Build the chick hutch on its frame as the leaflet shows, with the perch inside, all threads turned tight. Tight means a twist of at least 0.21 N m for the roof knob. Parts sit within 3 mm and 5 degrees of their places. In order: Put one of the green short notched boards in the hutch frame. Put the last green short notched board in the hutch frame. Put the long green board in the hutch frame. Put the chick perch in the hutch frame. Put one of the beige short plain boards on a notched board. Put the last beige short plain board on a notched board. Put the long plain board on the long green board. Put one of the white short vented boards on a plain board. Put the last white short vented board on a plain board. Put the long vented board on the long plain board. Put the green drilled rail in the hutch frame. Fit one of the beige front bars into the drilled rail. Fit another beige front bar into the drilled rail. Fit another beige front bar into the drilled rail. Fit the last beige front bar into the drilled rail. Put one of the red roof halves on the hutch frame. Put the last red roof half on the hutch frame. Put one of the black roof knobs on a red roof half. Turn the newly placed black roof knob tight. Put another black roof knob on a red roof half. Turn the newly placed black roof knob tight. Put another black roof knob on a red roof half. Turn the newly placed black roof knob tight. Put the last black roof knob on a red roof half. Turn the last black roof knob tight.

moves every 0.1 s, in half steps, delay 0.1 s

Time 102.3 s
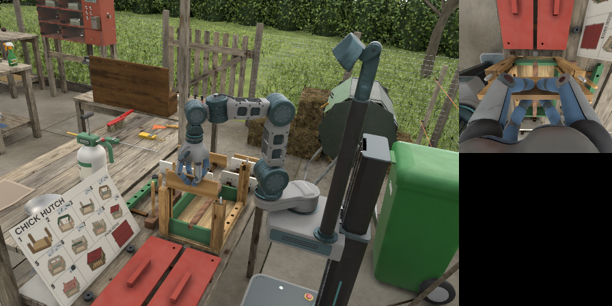C527 R480668515500600500455500589016t500483655i517500656m500518656r483500656e551600531

R499506498
R501510497i468499478m499467476r534499475
R501512502502500499500
R501510502
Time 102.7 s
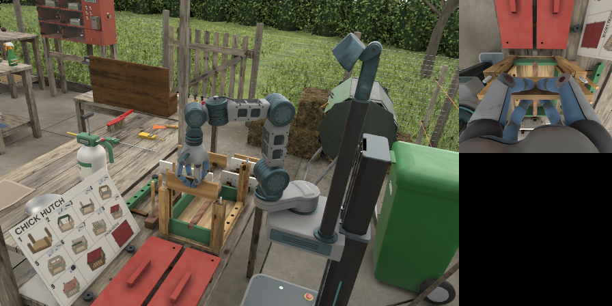C527 R480669514500600502456498590016t500483655i517500656m500518656r483500656e550600530

R499510498t500520488i468499478m499467476r534499476
R500510500i468499478m499467476r534499476
R501508502i468499478m499467476r534499476
Ri468499478m499467476r534499476
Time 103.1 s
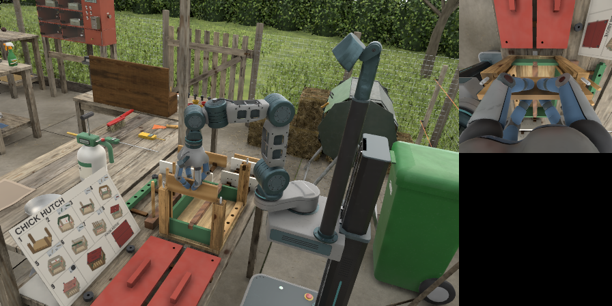C527 R480672514500600502456498590016t500483655i517500656m500518655r483500656e550600530

Ri468499478m499467476r534499476
Ri468499478m499467476r534499476
Ri468499478m499467476r534499476
R500514500i468499478m499467476r534499475
R500536500i468498478m499467476r534499475
R500558500i468498478m499467476r534499475
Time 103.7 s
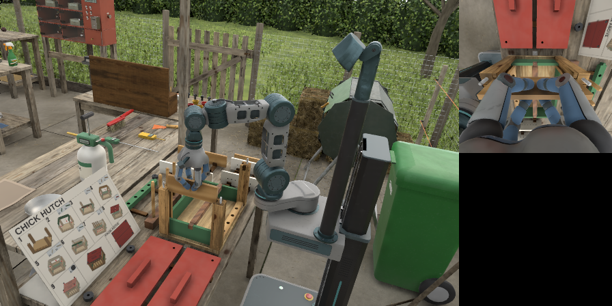C527 R480673514500600502456498590016t500483655i517500656m500518655r483500656e550600530

R500574500i468498478m499467476r534498476
R500582500i468498478m499467476r534498476
R501584502i468498478m499467476r534498476
R500576500i468498478m499467476r534498475
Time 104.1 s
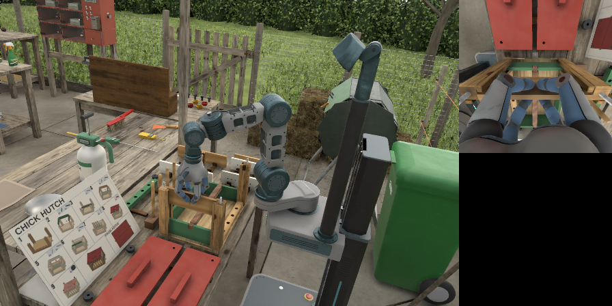C527 R480689514500600503456498590016t500483655i517500656m500518655r483500656e546601529

R500564500i468498478m499467476r534498475
R502548499i468498478m499467476r534498475
R503530501i468498478m499467476r534498476
R501514502i468498478m499467476r534498476
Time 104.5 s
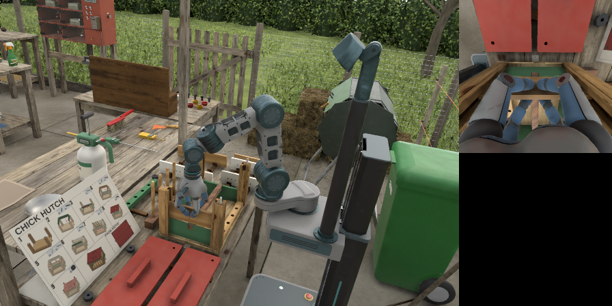C527 R480703514500600503456498590016t500483655i517500656m500518655r483500656e541602528

Ri468498478m499467476r534498475
R500500500i468498478m499467476r534498475
Ri468498478m499467476r534498475
Rt500518490i471498481m499469479r531498479
Rt500508496i486499493m499485492r515499492
Rt500499500i501500500m500501500r499500500
Rt500498500i503500500m500503500r497500500
Rt500496500i504500500m500504500r496500500
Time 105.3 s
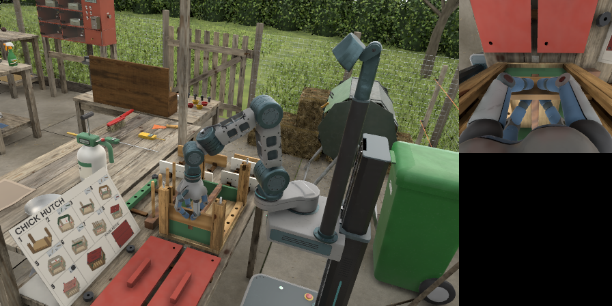C527 R480705514500600502456498590018t500482656i518500656m500519656r482500656e540602527

Rt500491500i509500500m500508500r492500500
Rt500490501i511500501m500510501r490500501
Ri508500501m500507501r493500501
Rt500497501i503500501m500503501
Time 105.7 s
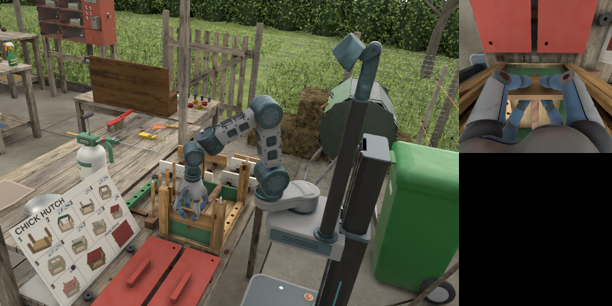C527 R480705514500600502456498590035t500473656i526500656m500527656r474500657e540602527

R500484500t500500501
R500458500
R506432515
R515414533
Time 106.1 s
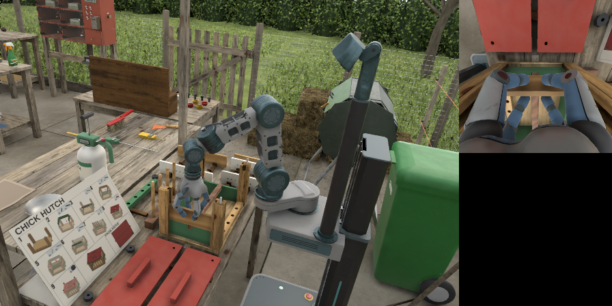C527 R480701514500600502456498590040t500471657i529500657m500530657r471500657e542601528

R527430565
R540462596
R549486614499502498500
R550496618
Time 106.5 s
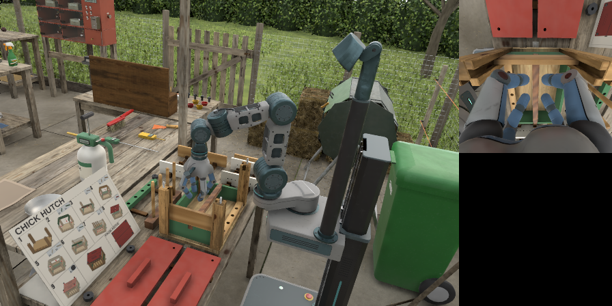C527 R486687527499600502456498590040t500471657i529500657m500530657r471500657e555600535

R552500617
R552502617
R552500617499500498500
R551500620
